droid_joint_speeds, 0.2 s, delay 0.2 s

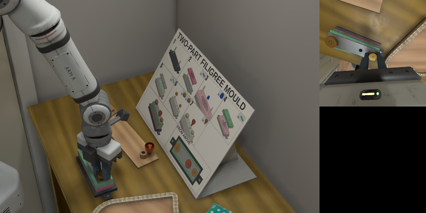R joints 47 22 138 -1 20 140, 296 -256 63, 0 0 -100, -12 -99 0, 23. Torso joints 475. Base. Camera -438 -882 1093, 65 40 -65, 52 -86 0

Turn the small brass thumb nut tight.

[-0.01, 0.00, 0.00, 0.00, -0.01, 0.00, 1.00, 0.000, 0.000, 0.000, 0.00]
